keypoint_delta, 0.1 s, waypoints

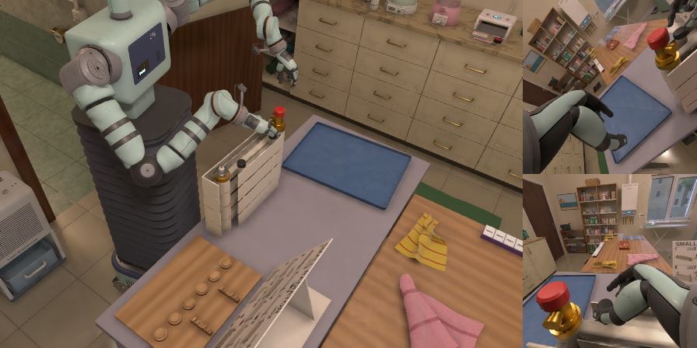R 70 851 1091, 55 67 50, 67 0 -74, 22, tips 12 15 104, 12 64 105, 6 36 62. L 123 829 1337, 0 100 0, -85 0 52, 23, tips 13 -15 104, 13 -64 105, 5 -37 62. Base. Camera 1968, 3 69 72, 100 -4 0

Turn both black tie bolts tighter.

R483480475493501507507501491t500492500i501507500m500500499 L501500501494500501502500496t500500500i500500500m500500500 B500500500
